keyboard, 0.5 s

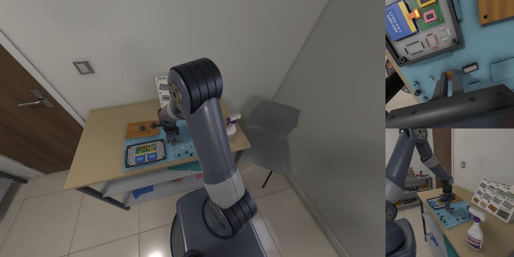R -115 648 429, 0 100 0, -21 0 98, 11. Base. Camera 675, 0 77 63, 100 0 0

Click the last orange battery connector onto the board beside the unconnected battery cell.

> a6 r16 s2 e3 x11
